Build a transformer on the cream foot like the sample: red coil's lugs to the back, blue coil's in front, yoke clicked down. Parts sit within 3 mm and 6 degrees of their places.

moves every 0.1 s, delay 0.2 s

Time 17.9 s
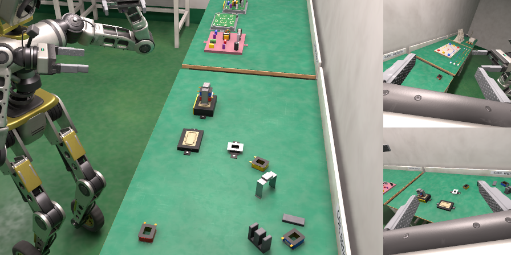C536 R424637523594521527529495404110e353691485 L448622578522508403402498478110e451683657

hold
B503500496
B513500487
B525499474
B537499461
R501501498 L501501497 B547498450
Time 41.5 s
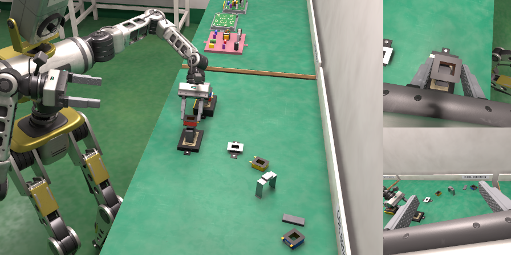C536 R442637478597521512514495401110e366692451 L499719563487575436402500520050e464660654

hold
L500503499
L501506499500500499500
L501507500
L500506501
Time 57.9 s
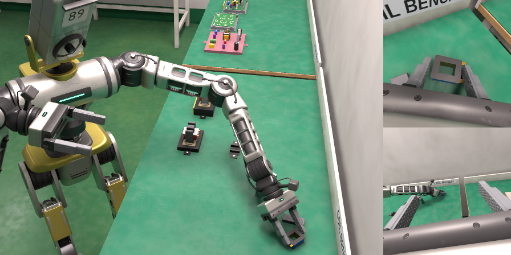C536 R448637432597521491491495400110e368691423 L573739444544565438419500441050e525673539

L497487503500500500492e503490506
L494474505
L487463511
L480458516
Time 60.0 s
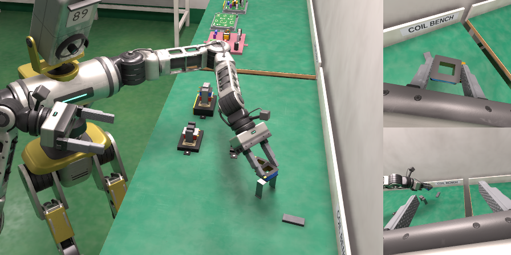C536 R457637435598521499500495400110e379691418 L557699475549565442424499435050e521659579

L499499499 B499500507
B499500514
B500500522
L501500501 B500500529
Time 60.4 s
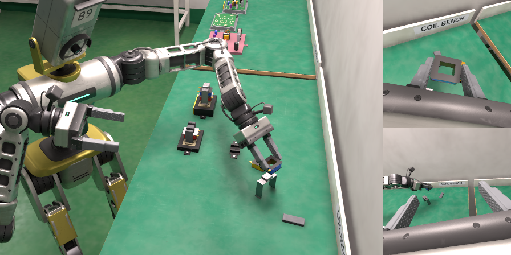C536 R461637437598521503504495400110e383691418 L559699481552565445427500432050e520659583

B500500536
R500500501 L500500501 B500500543
R501500501 B500500550
B499500555
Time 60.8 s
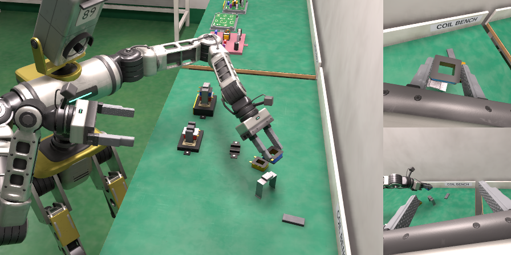C536 R470637444597521513515495401110e395691416 L563699498557565450435500424050e513659595

L500500501 B499500560
B500500565
B500500569
B500500573
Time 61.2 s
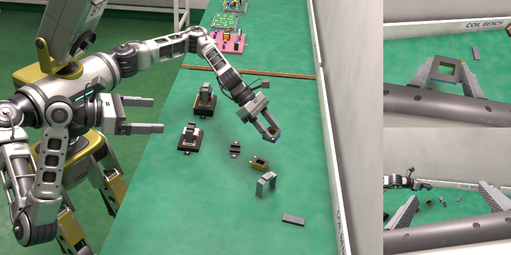C536 R484637458593521531532495405110e415691417 L566699528565565461449500414050e499659615

L499499501 B499500576
B499500579
B499500581
B500500583
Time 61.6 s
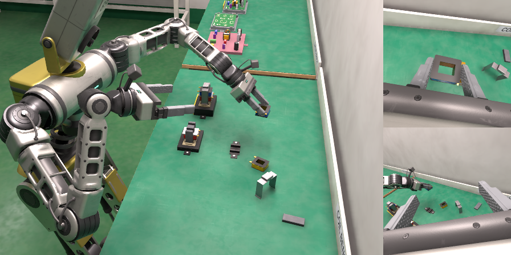C536 R496637476585521548550495414110e439691424 L562699561571565475467499405050e476659635

B500500584
R500500501 B499500584
B499500583
B499500582
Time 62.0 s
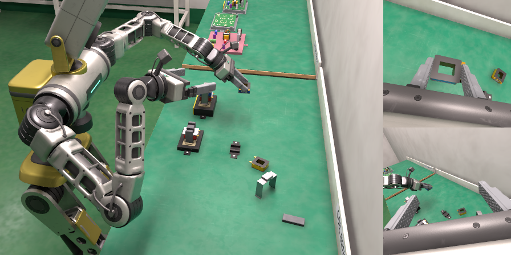C536 R507637505568521570573495431110e464691437 L545699605576565496495499400050e446659651

R500500499 B500500581
B500500579
B500500576
B499500572
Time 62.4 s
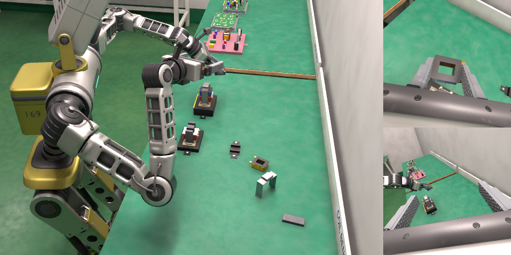C536 R509637532549521585587495451110e484691456 L522699639574565515520499402050e414659658

B499500568
B499500563
R500500499 B500500558
L501500499 B500500553
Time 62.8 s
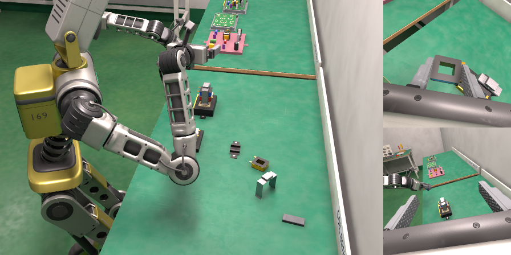C536 R505637555530521593595495470110e497691475 L495699662570565530540499408050e386659658

B500500547
B500500540
B500500534
B499500528
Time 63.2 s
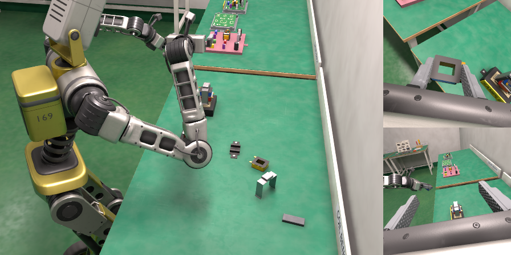C536 R500637568518521596598495483110e504691489 L477699673565565539552499414050e368659655

R500500499 L501499500 B499500521
B500500513
R501500499 L502499499
L501500499
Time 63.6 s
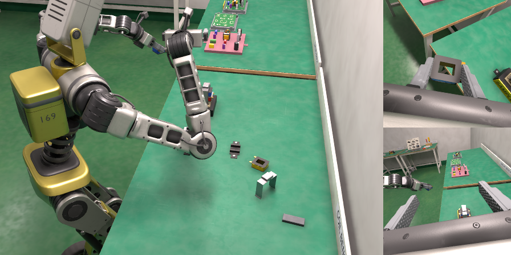C536 R497637576510521597599495491110e506691496 L466699678562565544558499419050e359659653

hold
hold
hold
L505501487500505500500
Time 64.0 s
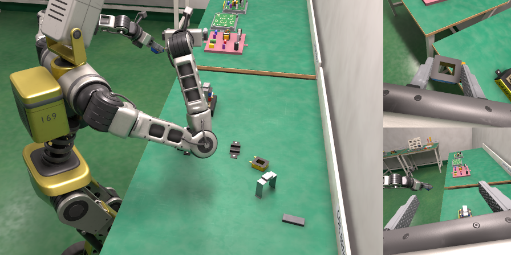C536 R497637576510521597599495491110e506691496 L465699678562565544558500419050e360659653

L511502474500511500500
L513503468500516500500
L513503467500519500500
L513503467500519500500
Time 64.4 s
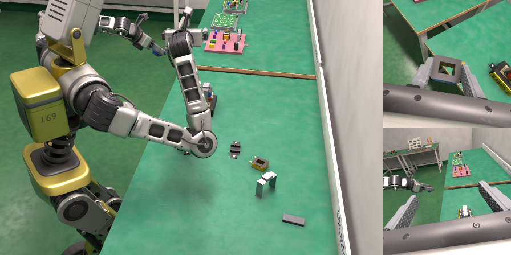C536 R497637576510521597599495491110e506691496 L470700668568566532543500410050e360659653

L513504466500519500500
L513504466500520500500
L512504466500520500500
L512503466500519500500
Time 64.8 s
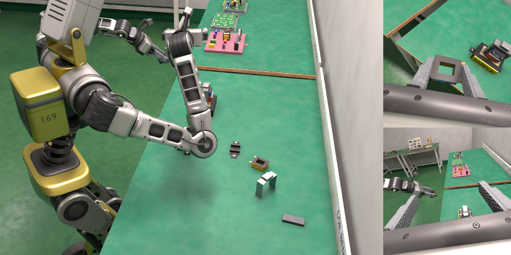C536 R497637576510521597599495491110e506691496 L474702655574566514518500402050e362660653

L511503467500519500500e511499503
L512503467500520499500e513498503
L511503467500520499500e515499503
L511504466500519500500
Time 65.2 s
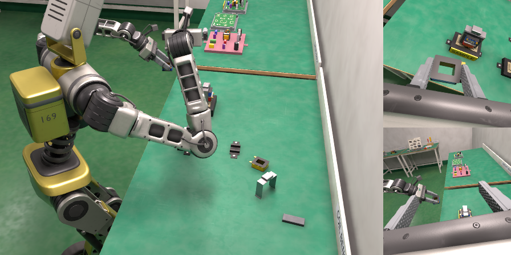C536 R497637576510521597599495491110e506691496 L479703640575565492489500401050e367660654

L511504467500519500500
L510504467500520500500
L510504467500520500500
L510504467500519500500
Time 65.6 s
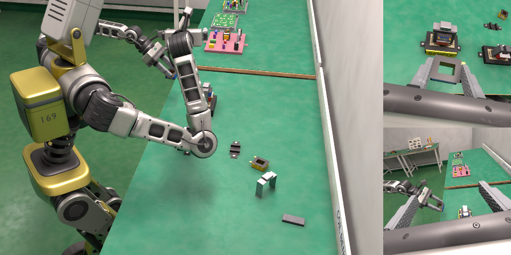C536 R497637576510521597599495491110e506691496 L484705625569565470461500408050e375661655

L509504467500519500500
L509504467500520500500
L509504467500520499500
L509505468500519499500
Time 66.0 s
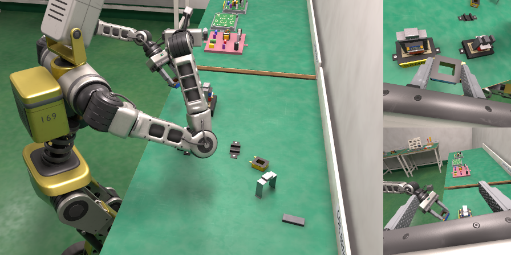C536 R497637576510521597599495491110e506691496 L488707611557566451436499424050e387664655

L508505468500519500500
L508504468500519500500
L508504469501519500500e535505490
L508505469501519500500e535504488
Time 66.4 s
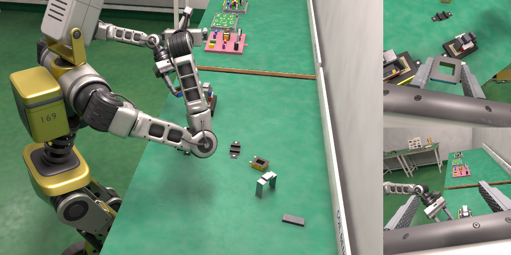C536 R497637576510521597599495491110e506691496 L492709595539565435414499449050e400669652

L508505469500519500500e536507485
L508505469500519500500e535507483
L508506470500519499500e534506481
L508506470500519499500
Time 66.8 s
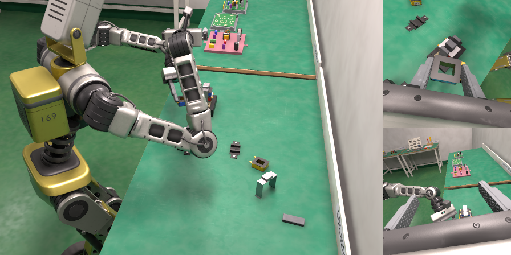C536 R497637576510521597599495491110e506691496 L495712581518566427403500476050e415671646

L508507470500519500500
L507507471500519500500
L507508472500519500500
L506508478500516500500
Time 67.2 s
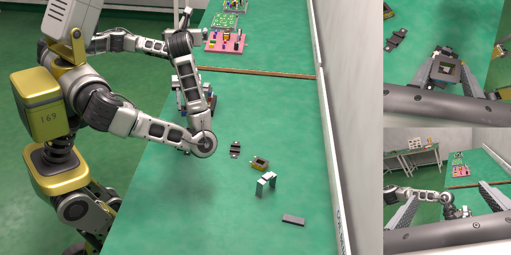C536 R497637576510521597599495491110e506691496 L498715568496566425400500505050e430674634

L504508484500512500500
L502507493
L501505498
L500503500500500500500
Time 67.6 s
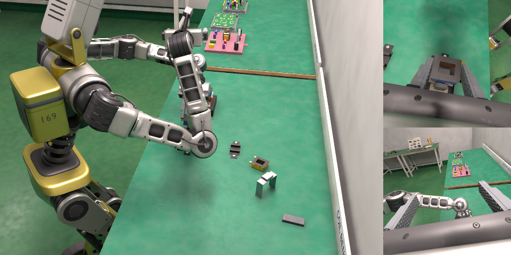C536 R497637576510521597599495491110e506691496 L500718563485566426402500519050e439675624

hold
L500500500
hold
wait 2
L500502500
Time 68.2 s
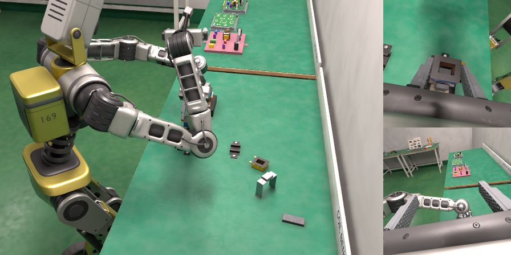C536 R497637576510521597599495491110e506691496 L500719563485566426402500520050e439676623

L499505500
L499507500
L500506501
L500506501
L500507500
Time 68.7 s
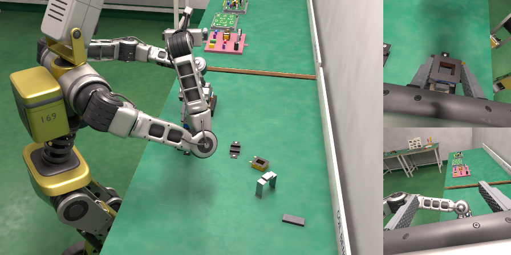C536 R497637576510521597599495491110e506691496 L499721563485565426402500519050e439677623

L500510500
L500511500
L500509500
L500506500
